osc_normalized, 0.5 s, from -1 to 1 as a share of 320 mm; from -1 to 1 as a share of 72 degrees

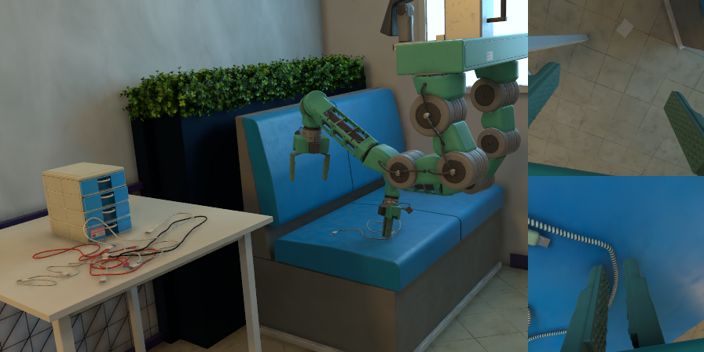R 449 -287 484, 7 25 -97, -78 62 11, 16. L 468 202 854, 17 0 -99, -62 -78 -11, 104. Base. Camera -611 1711 1279, 63 -75 -22, -77 -63 -8

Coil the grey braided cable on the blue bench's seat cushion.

[0.005, 0.003, 0.120, -0.005, -0.005, 0.034, 0.53, 0.000, 0.000, 0.000, 0.000, 0.000, 0.000, -1.00, 0.000, 0.000, 0.000]
